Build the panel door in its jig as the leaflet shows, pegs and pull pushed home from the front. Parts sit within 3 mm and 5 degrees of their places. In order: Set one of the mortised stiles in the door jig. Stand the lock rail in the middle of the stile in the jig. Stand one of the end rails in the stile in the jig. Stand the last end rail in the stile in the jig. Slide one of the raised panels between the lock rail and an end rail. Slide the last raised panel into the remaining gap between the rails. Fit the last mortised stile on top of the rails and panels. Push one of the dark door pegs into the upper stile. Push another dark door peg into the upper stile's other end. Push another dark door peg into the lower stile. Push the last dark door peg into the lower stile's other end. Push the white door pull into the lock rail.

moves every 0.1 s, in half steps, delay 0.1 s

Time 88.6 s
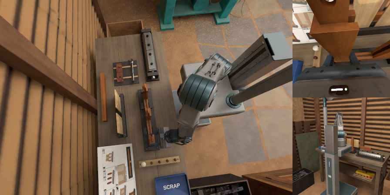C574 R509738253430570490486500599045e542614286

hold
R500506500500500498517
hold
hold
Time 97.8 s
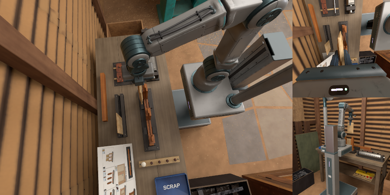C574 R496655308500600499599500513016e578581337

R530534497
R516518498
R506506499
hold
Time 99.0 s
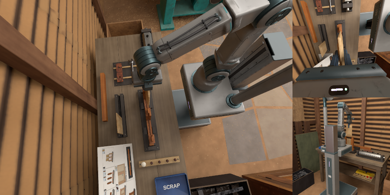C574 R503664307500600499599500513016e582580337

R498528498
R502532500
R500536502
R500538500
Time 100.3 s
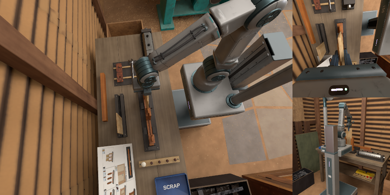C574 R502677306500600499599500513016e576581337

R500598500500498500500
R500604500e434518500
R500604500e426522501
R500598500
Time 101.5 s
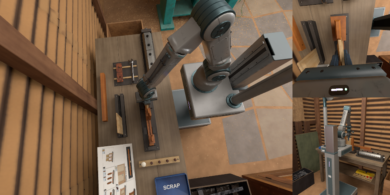C574 R502718306500600500599500514016e548590334

hold
hold
hold
hold
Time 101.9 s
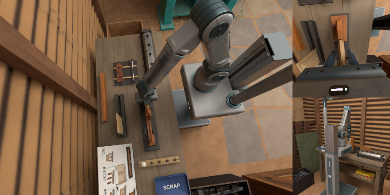C574 R502719306500600500599500514040e548590334

hold
R500472502
R500444500
R496420496500500502500
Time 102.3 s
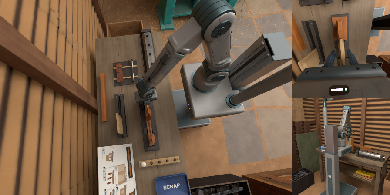C574 R501715306500600500599500514040e549589334

R487414491
R458432476
R430460463498500500503
R413496454500500498500
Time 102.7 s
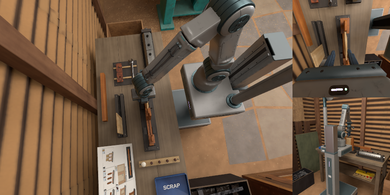C574 R496700303499600500599501514042e558585335

R411518454500500498500
R413534456e410550483
R416540458500502500500
R416544460
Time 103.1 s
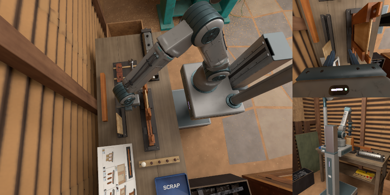C574 R476705292500600499599500514043e538596330

R418546460
R428540463
R441532470
R462520482
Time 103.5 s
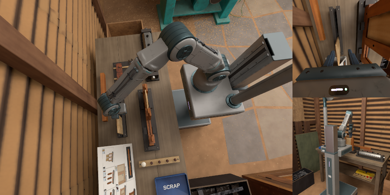C574 R461713285501600500599499513043e524608325

R479512490500500502500
hold
R498500498
hold
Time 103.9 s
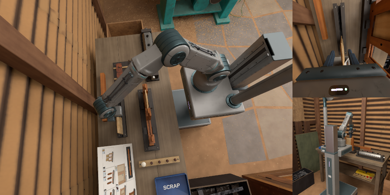C574 R458715283500600500599500513043e522610323

hold
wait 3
R506530479
R510558461
R510574459502500500500
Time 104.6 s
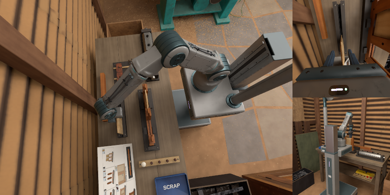C574 R459719281500600500599500513043e522611322

R503568474e476536478
R503556486
R501540492
R501520494
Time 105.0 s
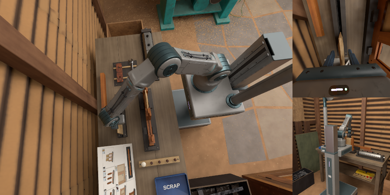C574 R460732276500600501599500513043e517619317

R502506496
hold
R500500500500500500460
R500500500500500500460
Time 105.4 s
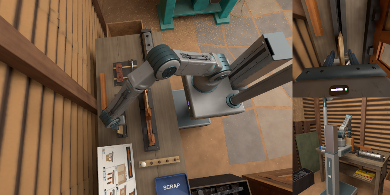C574 R460733275500600500599500513043e516620316

R500500502500500500460
hold
hold
R500500500
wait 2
R500468500
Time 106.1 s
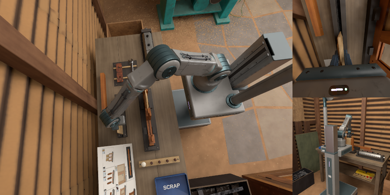C574 R460733275500600501599500513016e516620316

R502434500
R504402500
R508390501
R514384499
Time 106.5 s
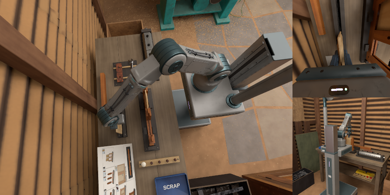C574 R461719275500600500599500513016e520614317

R520384498e544450522
R526386498
R528388499
R532390495
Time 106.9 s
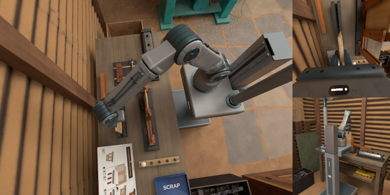C574 R465695275500600500599500513016e530604321

R533388493
R532388495
R532390497
R532390497
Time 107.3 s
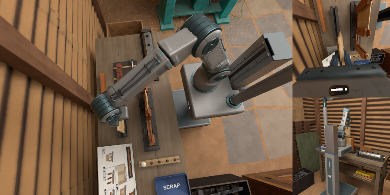C574 R472670274500600500599500513016e543594324

R532390497
R534390497
R534390499
R532392499
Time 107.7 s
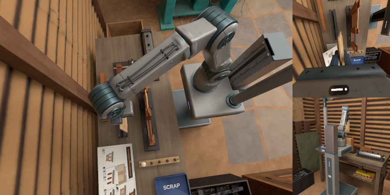C574 R478650273500600500599500513016e549591325

R532406499
R540468496
R550532493
R558570494
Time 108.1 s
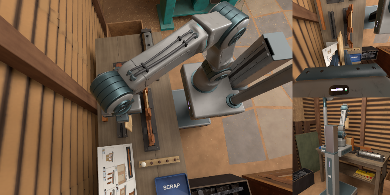C574 R488639272500600500599500513016e557587326

R560576494
R562576494
R560574494
R552566495
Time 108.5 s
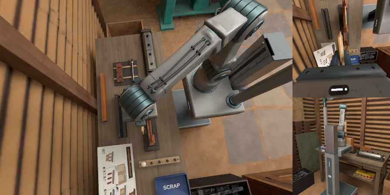C574 R499653271500600500599500513016e564584328

R542554496
R528534497
R516518498
R506506499
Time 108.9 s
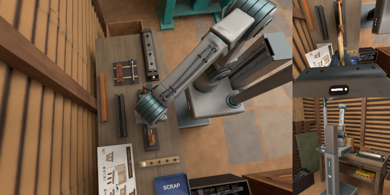C574 R507663270500600500599500513016e569583329

hold
hold
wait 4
R502506500
R506514499
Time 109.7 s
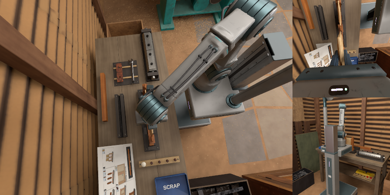C574 R507663270500600500599500513016e569583329

R506522499
R502528500
R500532500
R498536500
